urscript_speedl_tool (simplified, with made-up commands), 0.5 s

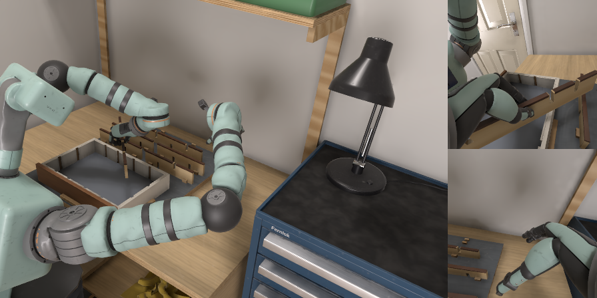R 46 625 1082, -36 84 42, 77 2 63, 81, tips 13 -10 103, 18 89 104, 3 90 105. L -267 689 1126, -12 85 52, 97 1 22, 3, tips 12 -29 105, 14 -44 105, 3 -46 105. Base. Camera 839, 4 52 85, 100 -8 0

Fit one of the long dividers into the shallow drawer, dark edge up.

right: speedl(in_tool([0.000, 0.000, 0.000, 0.00, 0.00, 0.00]), a=5)
right: rq_move(0)
right: set_thumb([0.000, 0.000, 0.000])
right: set_index([0.000, 0.000, 0.000])
right: set_middle([0.000, 0.000, 0.000])
left: speedl(in_tool([-0.046, -0.057, -0.029, 0.38, -0.02, -0.59]), a=5)
left: rq_move(255)
left: set_thumb([0.000, 0.000, 0.000])
left: set_index([0.000, 0.000, 0.000])
left: set_middle([0.000, 0.000, 0.000])
set_base([0.000, 0.000, 0.000])
